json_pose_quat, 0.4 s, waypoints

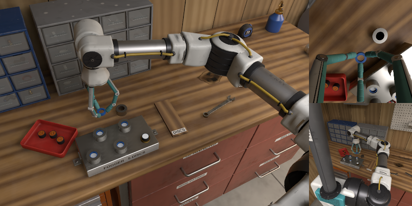R 656 98 50, 0 0 -100, -98 -18 0, 25, tips 0 -18 199, 17 10 199, -16 9 199. Camera 64 313 725, 56 -42 -72, -57 -82 4
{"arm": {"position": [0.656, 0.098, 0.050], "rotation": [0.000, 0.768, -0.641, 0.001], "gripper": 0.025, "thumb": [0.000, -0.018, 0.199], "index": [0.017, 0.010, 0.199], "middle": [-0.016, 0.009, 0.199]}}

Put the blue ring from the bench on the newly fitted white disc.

{"arm": {"position": [0.579, 0.069, 0.089], "rotation": [0.002, 0.781, -0.625, 0.000], "gripper": 0.010, "thumb": [0.000, -0.011, 0.197], "index": [0.007, 0.004, 0.196], "middle": [-0.006, 0.003, 0.196]}}
